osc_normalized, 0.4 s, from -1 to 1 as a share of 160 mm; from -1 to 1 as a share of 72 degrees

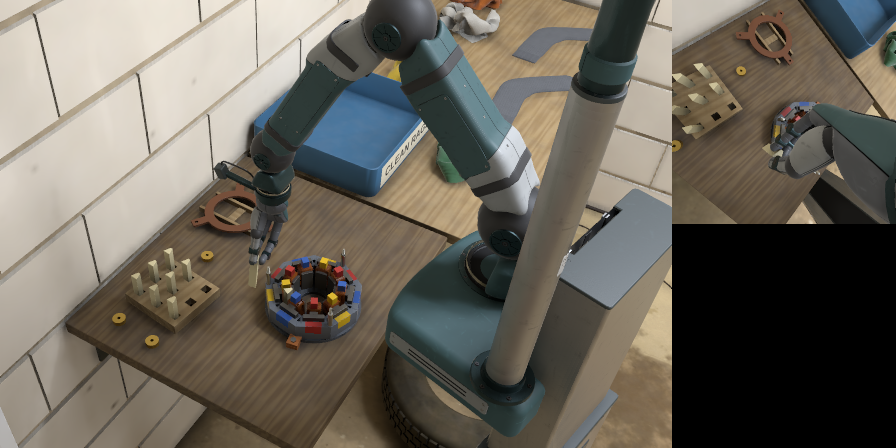R 466 161 184, -19 57 -80, 27 -75 -60, 7, tips 15 32 125, 25 53 126, 6 55 125. Base. Camera -300 812 1214, 48 -55 -68, -72 -70 5

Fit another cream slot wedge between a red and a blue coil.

[-0.399, -0.272, -0.188, 0.000, -0.004, 0.071, 1.00, 0.000, 0.000, 0.000, 0.000, 0.000, 0.000, 0.000, 0.000, 0.000, 0.000, 0.000, 0.000]
